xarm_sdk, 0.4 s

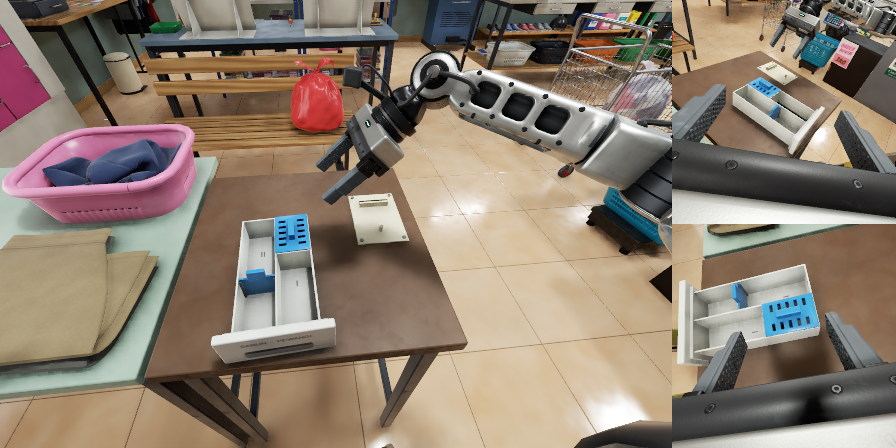R 496 -99 976, 7 72 -69, 100 -9 0, 80. L 323 254 1082, 43 -87 -24, -89 -45 0, 110. Base. Head -14 45. Camera 119 -20 1256, 69 -17 -71, -24 -97 0
right.set_servo_cartesian([495.7, -99.3, 975.6, 179.8, -46.4, 85.1])
right.set_gripper_position(617)
left.set_servo_cartesian([322.7, 254.2, 1081.7, -179.9, -76.0, -63.6])
left.set_gripper_position(850)
base.move(0.0, 0.0, 0.0)
head.move(-13.9, 45.1)

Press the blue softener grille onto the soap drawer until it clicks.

finish()
